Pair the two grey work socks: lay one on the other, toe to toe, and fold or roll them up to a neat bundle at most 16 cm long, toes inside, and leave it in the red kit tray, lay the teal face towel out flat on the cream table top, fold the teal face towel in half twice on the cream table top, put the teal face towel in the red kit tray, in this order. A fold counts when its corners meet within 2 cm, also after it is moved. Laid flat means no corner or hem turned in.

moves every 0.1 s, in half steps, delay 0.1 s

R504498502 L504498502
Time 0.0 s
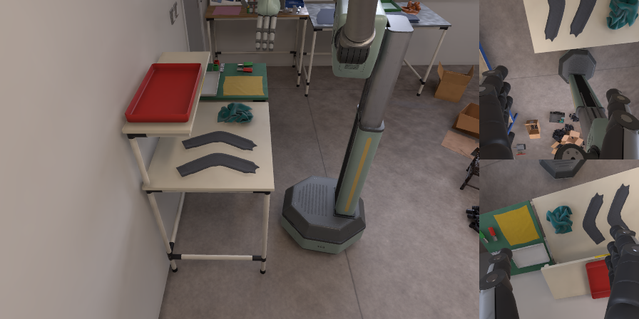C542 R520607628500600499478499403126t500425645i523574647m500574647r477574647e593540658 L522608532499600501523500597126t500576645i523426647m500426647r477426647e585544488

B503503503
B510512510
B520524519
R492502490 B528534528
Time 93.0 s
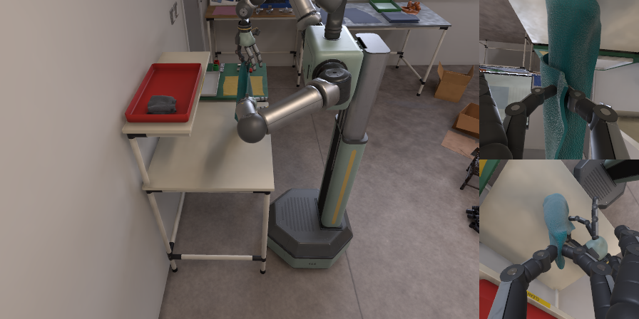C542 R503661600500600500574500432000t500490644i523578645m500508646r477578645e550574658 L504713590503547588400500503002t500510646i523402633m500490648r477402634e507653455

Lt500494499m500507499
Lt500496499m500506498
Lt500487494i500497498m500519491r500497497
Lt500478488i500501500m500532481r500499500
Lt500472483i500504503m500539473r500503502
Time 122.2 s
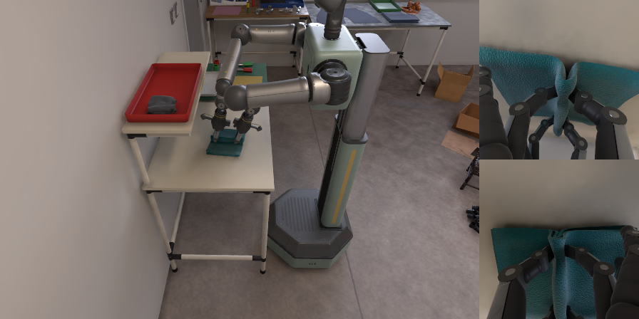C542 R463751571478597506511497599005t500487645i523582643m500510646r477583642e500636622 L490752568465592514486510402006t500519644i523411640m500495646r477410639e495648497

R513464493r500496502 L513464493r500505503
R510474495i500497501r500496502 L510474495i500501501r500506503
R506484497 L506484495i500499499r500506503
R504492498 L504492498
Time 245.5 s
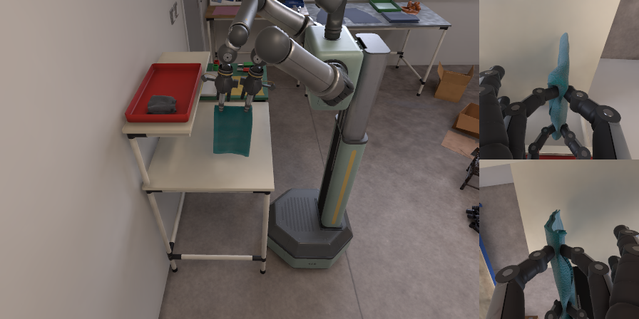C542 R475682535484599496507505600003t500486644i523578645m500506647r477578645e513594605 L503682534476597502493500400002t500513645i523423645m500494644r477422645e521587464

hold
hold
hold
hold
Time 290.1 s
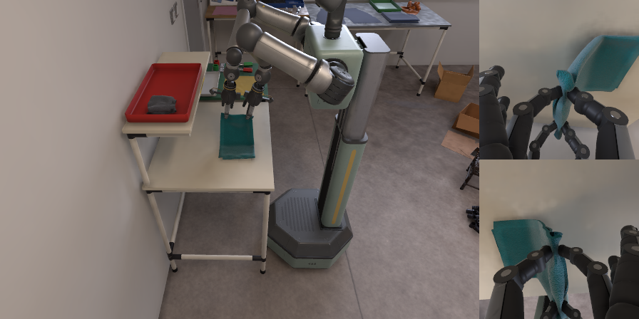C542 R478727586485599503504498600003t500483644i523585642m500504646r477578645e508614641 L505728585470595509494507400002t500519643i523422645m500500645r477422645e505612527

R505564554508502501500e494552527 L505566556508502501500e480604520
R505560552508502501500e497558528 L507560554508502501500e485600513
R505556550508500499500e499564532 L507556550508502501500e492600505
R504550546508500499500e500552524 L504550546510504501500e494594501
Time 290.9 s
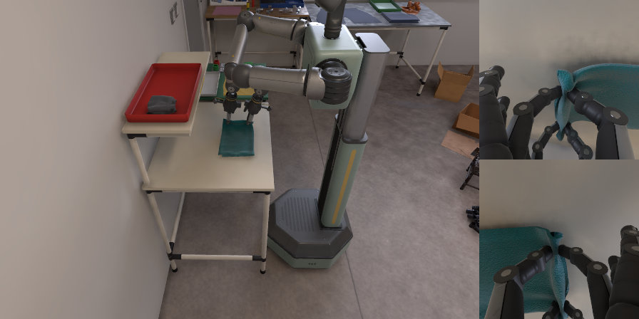C542 R479749605485598513506487599003t500483644i523585642m500504647r477578645e507632650 L506749604471594519491517402001t500519643i523422645m500500646r477422645e502647531

R500504504 L502504504504500502500
hold
hold
hold
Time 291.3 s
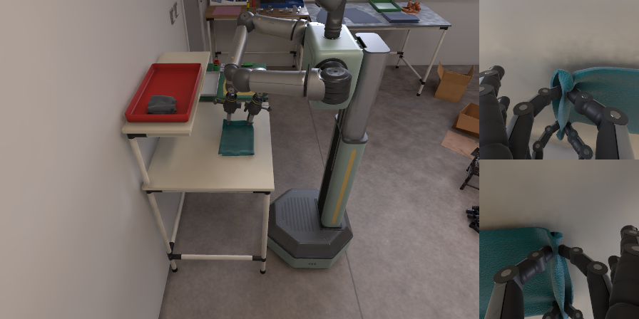C542 R479749606485598514506486599003t500483644i523585642m500504647r477578645e507632649 L506750605471593520491518402001t500519643i523422645m500500646r477422645e502649530

hold
hold
hold
R501498494 L501498494
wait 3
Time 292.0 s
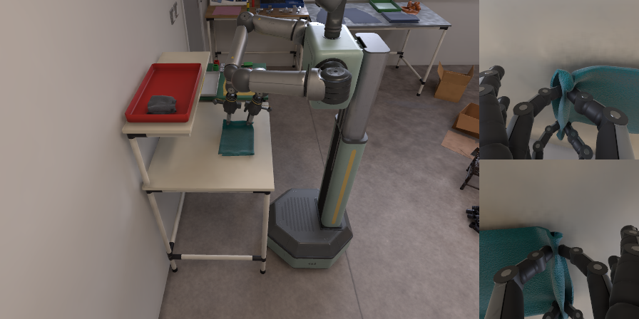C542 R479749605485598514506486599003t500483644i523585642m500504647r477578645e507632649 L506750605471593520491518402001t500519643i523422645m500500646r477422645e502649530

R502498502m500465475 L502498500
Rt500516493i500504497m500476484r500506497 L502498502t500486495i500495497m500522485r500494498
R502498504t500500499i500512492m500501496r500514492 L503498506t500500499i500486492m500496497r500487493
R503498506t500487501i500512491m500522500r500519489e505510514 L503498506t500511502i500482489m500474501r500483490
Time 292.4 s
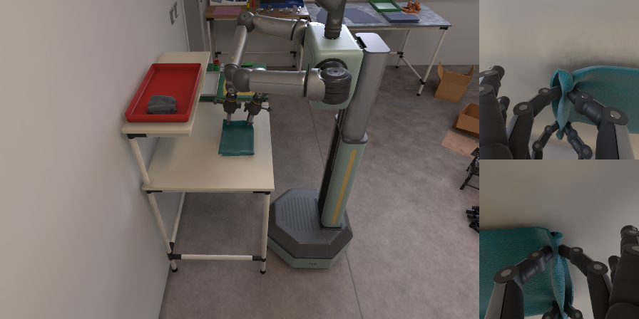C542 R479749606485598514506487599004t500483644i523586641m500505647r477580644e507632649 L506750605471593520491518402002t500519643i523420644m500499646r477419644e502649530

R503498508t500484501i500510492m500526500r500513491e508520521 L503498508t500514502i500482489m500470501r500487491
R503496510t500483501m500526501r500512491e508516519 L501496510t500514502i500486490m500472501r500487491
R503488510t500492500i500505496m500512500r500504496 L503488510t500507501m500487500r500491493
R503478506t500497500m500503500r500505496 L503478506m500497500r500494495
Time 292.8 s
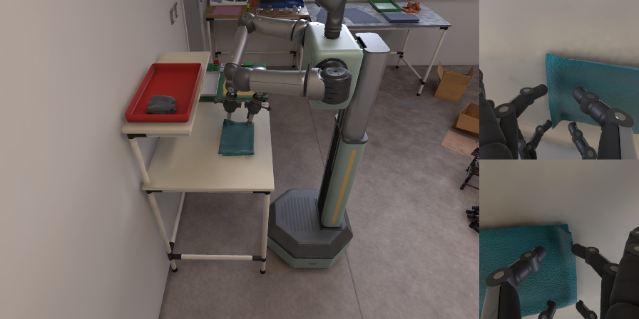C542 R479749608486598514506486599044t500469645i523595636m500531647r477597634e509634653 L506750607471593520491518402043t500531645i523399631m500470646r477401632e503649532

R500464496496500500500m500498500r500504496 L500466496496500500500i500499499
R500458482492498501500i500504497 L498458482492498501500r500497497
R497460466488498501500i500504496r500504496 L499460466488496501500
R496470454484498501500r500502498 L496468452484494501500
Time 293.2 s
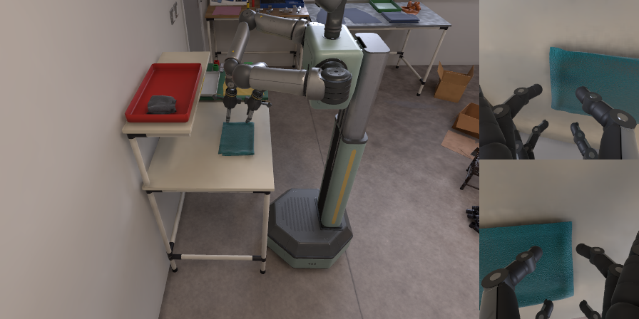C542 R478742606485598510505491599045t500468645i523600632m500530646r477598633e511630656 L506742606470594516491514401045t500532645i523398629m500470646r477400632e502644532

R496480456486498499500r500505496 L496482456486496499500e500472500
R497488468490498499500 L497490468490496499500e500472504
R500494482 L500496482494498501500
L501498494
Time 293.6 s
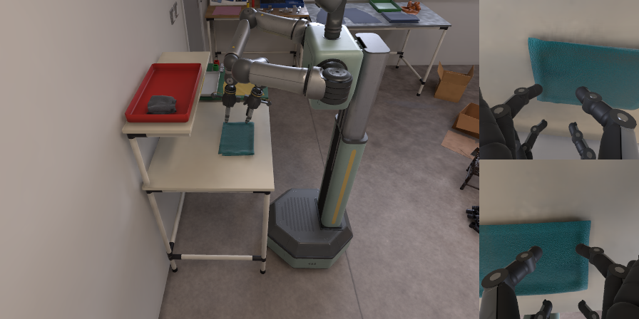C542 R477738598485599501504500600045t500468645i523602629m500530646r477600631e511630656 L504739598470595507495506400045t500532645i523397629m500470647r477400631e502639532

Rr500502498
L502498498
Rt500502500m500499500 L502498496t500498500m500502500r500498498
R500500500498504500500t500505500m500495500 L499498484498504500500t500495500m500505500
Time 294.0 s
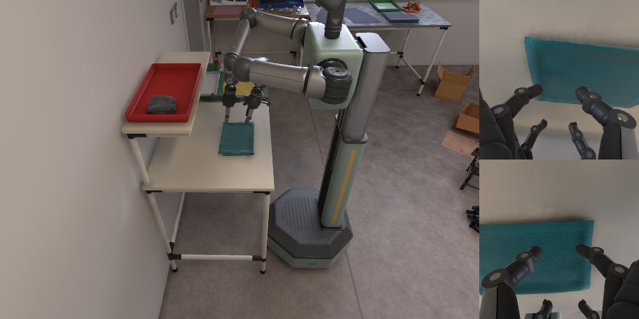C542 R477738598485599501504500600045t500468645i523602629m500530646r477601631e511630656 L505739597470595506494505400044t500532645i523397629m500470647r477400631e502639532

R498502504498510500500 L495498470496508498500
R495502512498520500500t500502500m500499500 L489498445494514497500t500498500
R493504517496528500500t500506499i500499501m500492498r500501499 L481498423491520495500t500491498i500503503m500513497r500499499
R492506519496534498500t500501500i500501500m500499500r500502498 L477496404489526493500t500499500i500501500m500501500r500497497
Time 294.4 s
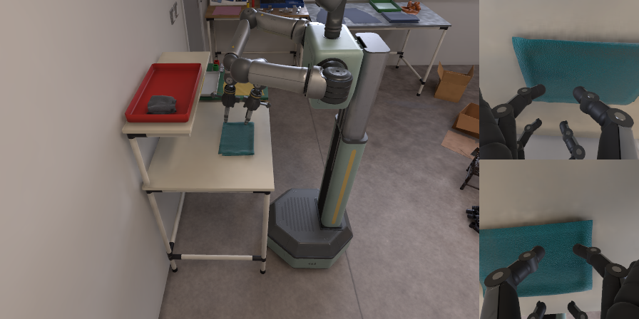C542 R476739600485599500515502599037t500472645i523602629m500526646r477601631e512631659 L503739589472596505486501401036t500528645i523397629m500475646r477400632e499637523

R492506521496540498500t500503499i500500501m500496499 L474496396487530491500t500494499i500501501m500508498r500498498e479478405
R492504521496544498500t500508498i500495504m500490497r500499500 L469500402487536491500t500502501i500499499m500495502r500496496e485476405
R494506521496550496500t500500501i500499500m500501501r500504497 L464502417489544491500i500496497m500496501e492478414
R496508518495558492500t500499501 L458508438491556489500i500497497r500496496
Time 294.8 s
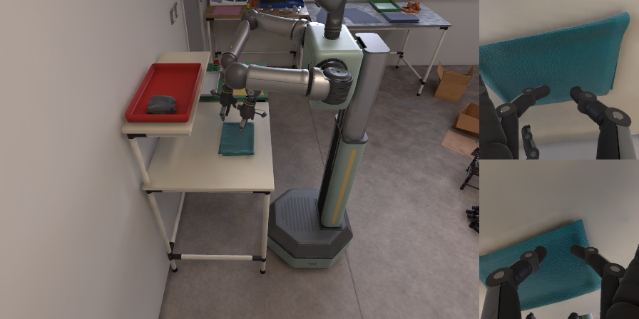C542 R474740605487599501544505589024t500477644i523600632m500519644r477598633e513634661 L496739568479598503462494408028t500524644i523400631m500479646r477401633e495632503

R497510514497564490500i500503497r500504496 L452510454491566487500
R497508510497570490500i500502499r500504497 L445514467491574485500
R501510508497572488500r500503497e491512489 L442516475493578485500
R501510510499572488500r500503497e491514487 L444516477495578486500
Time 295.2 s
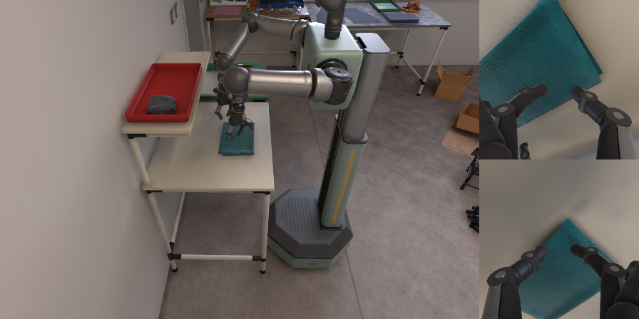C542 R474743608495600503582502557031t500475645i523603629m500524647r477601631e512638660 L485742559491599504422495438033t500526645i523397629m500476647r477402633e495630494

R501510510499572488500r500501499 L444514477495578486500
R501508510497564488500 L450514480495570486500r500496496
R499504508497556490500 L456510484495562490500
R501504506499542494500 L469508489495546492500
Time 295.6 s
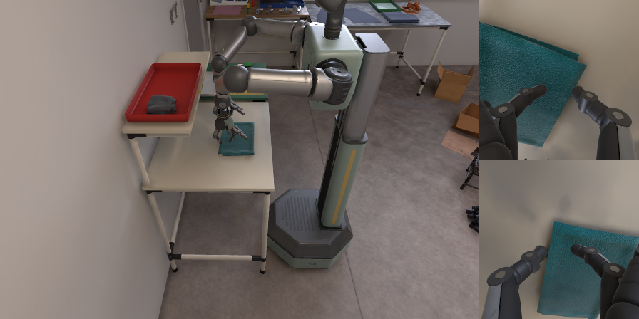C542 R473745611506600501599494510032t500475645i523603629m500524647r477603629e512642660 L473745554503600502401503488033t500526645i523397629m500476647r477402633e495630498

R502502502500524496500 L481504492498528496500e500512518
R502500500500512498500 L493502495500514498500r500496496e498516504
hold
hold
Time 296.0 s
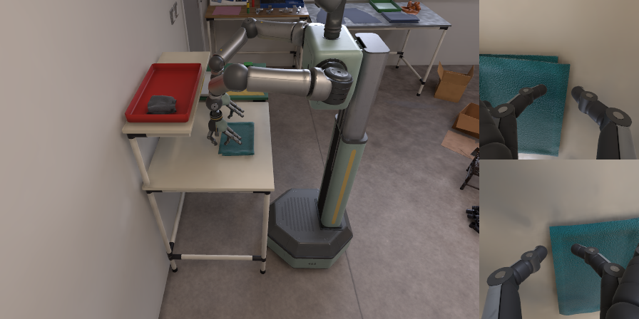C542 R473746611509600499599491493032t500475645i523603629m500524647r477603629e512643660 L469747553507600499400507507033t500526645i523397629m500476647r477402633e495631500

hold
R502504502t500501500m500499500 L502504500r500496496
R502510502 L502510498
R502522502 L502520496500500498500
